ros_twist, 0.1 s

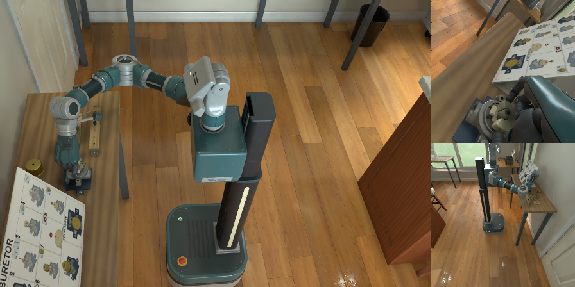R 507 8 938, 2 2 -100, -4 100 2, 32, tips 15 15 108, 16 79 109, 6 44 65, -10 42 58, -22 41 53. Base. Camera 217 815 2193, -13 -58 -81, -99 9 9

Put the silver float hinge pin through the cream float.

twist: {linear: {x: 0.000, y: 0.000, z: 0.000}, angular: {x: 0.00, y: 0.00, z: 0.00}}
gripper: {position: 0.034}
thumb: {thumb_x: 0.000, thumb_y: 0.000, thumb_z: 0.000}
index: {index_x: 0.000, index_y: 0.000, index_z: 0.000}
middle: {middle_x: 0.000, middle_y: 0.010, middle_z: 0.012}
ring: {ring_x: 0.000, ring_y: 0.000, ring_z: 0.000}
little: {little_x: 0.000, little_y: 0.000, little_z: 0.000}
cmd_vel: {linear: {x: 0.000, y: 0.000}, angular: {z: 0.00}}
